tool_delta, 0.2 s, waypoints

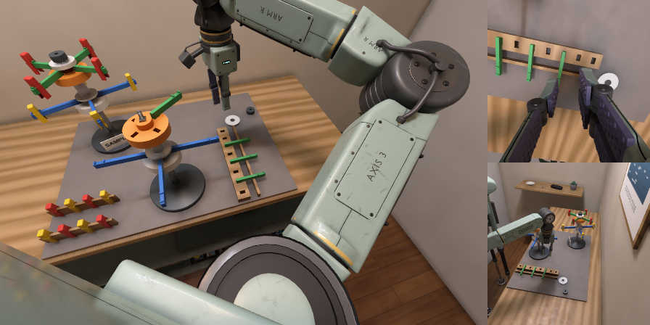R -56 333 453, 0 100 0, -48 0 88, 24. Base. Camera 537, 0 81 59, 100 0 0

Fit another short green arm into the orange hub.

R479482589500500522500 B500500500
